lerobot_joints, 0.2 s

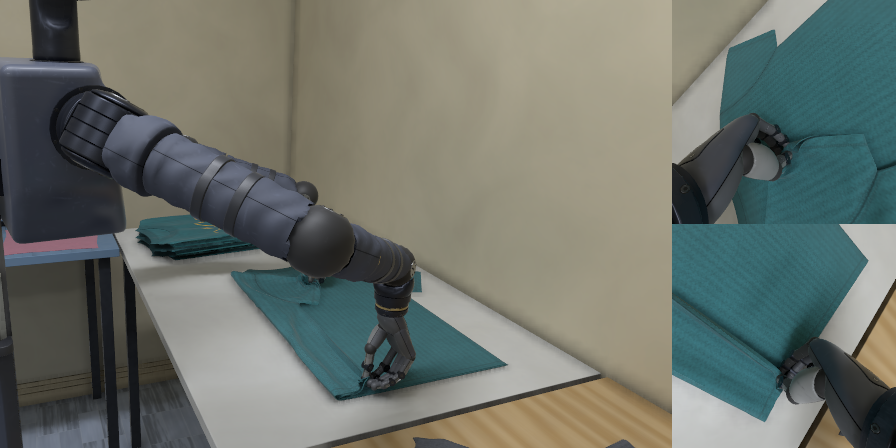R joints 60 50 -85 81 74 -69 41, 488 -308 27, -60 8 -80, 79 -11 -60, 0, tips 17 48 120, 20 61 126, 4 55 124, -12 53 122, -27 55 109. L joints 67 16 -85 43 70 -59 22, 657 161 29, -37 5 -93, -92 12 38, 0, tips 18 -47 121, 23 -61 125, 5 -56 123, -13 -55 121, -28 -57 109. Torso joints 772. Base. Camera -158 -1119 603, 55 79 -27, 83 -56 5
{"right_j1.pos": 60.1, "right_j2.pos": 50.4, "right_j3.pos": -85.3, "right_j4.pos": 80.8, "right_j5.pos": 73.5, "right_j6.pos": -69.0, "right_j7.pos": 40.8, "right_grip.pos": 0, "right_thumb_x.pos": 16.7, "right_thumb_y.pos": 48.4, "right_thumb_z.pos": 120.5, "right_index_x.pos": 19.7, "right_index_y.pos": 60.6, "right_index_z.pos": 125.6, "right_middle_x.pos": 3.5, "right_middle_y.pos": 55.2, "right_middle_z.pos": 123.7, "right_ring_x.pos": -12.3, "right_ring_y.pos": 52.6, "right_ring_z.pos": 121.6, "right_little_x.pos": -27.5, "right_little_y.pos": 55.4, "right_little_z.pos": 109.2, "left_j1.pos": 66.7, "left_j2.pos": 16.3, "left_j3.pos": -85.1, "left_j4.pos": 42.7, "left_j5.pos": 69.7, "left_j6.pos": -58.8, "left_j7.pos": 22.5, "left_grip.pos": 0, "left_thumb_x.pos": 17.6, "left_thumb_y.pos": -47.4, "left_thumb_z.pos": 120.6, "left_index_x.pos": 22.7, "left_index_y.pos": -60.6, "left_index_z.pos": 125.4, "left_middle_x.pos": 4.6, "left_middle_y.pos": -55.7, "left_middle_z.pos": 122.8, "left_ring_x.pos": -12.6, "left_ring_y.pos": -54.9, "left_ring_z.pos": 121.5, "left_little_x.pos": -27.6, "left_little_y.pos": -56.9, "left_little_z.pos": 109.0, "t1.pos": 772.5, "forward.pos": 0.0, "left.pos": 0.0, "turn_left.pos": 0.0}

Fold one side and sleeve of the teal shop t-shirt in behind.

{"right_j1.pos": 60.5, "right_j2.pos": 49.1, "right_j3.pos": -85.0, "right_j4.pos": 78.1, "right_j5.pos": 74.4, "right_j6.pos": -69.5, "right_j7.pos": 39.0, "right_grip.pos": 0, "right_thumb_x.pos": 19.6, "right_thumb_y.pos": 71.0, "right_thumb_z.pos": 107.6, "right_index_x.pos": 19.7, "right_index_y.pos": 40.2, "right_index_z.pos": 117.4, "right_middle_x.pos": 4.5, "right_middle_y.pos": 49.6, "right_middle_z.pos": 121.1, "right_ring_x.pos": -12.3, "right_ring_y.pos": 52.5, "right_ring_z.pos": 121.6, "right_little_x.pos": -27.4, "right_little_y.pos": 55.4, "right_little_z.pos": 109.2, "left_j1.pos": 66.7, "left_j2.pos": 16.1, "left_j3.pos": -85.0, "left_j4.pos": 42.5, "left_j5.pos": 69.5, "left_j6.pos": -58.3, "left_j7.pos": 22.4, "left_grip.pos": 0, "left_thumb_x.pos": 19.3, "left_thumb_y.pos": -68.7, "left_thumb_z.pos": 108.6, "left_index_x.pos": 20.3, "left_index_y.pos": -41.6, "left_index_z.pos": 117.8, "left_middle_x.pos": 4.7, "left_middle_y.pos": -51.7, "left_middle_z.pos": 120.9, "left_ring_x.pos": -12.6, "left_ring_y.pos": -55.5, "left_ring_z.pos": 121.5, "left_little_x.pos": -27.4, "left_little_y.pos": -57.6, "left_little_z.pos": 109.0, "t1.pos": 772.5, "forward.pos": 0.0, "left.pos": 0.0, "turn_left.pos": 0.0}
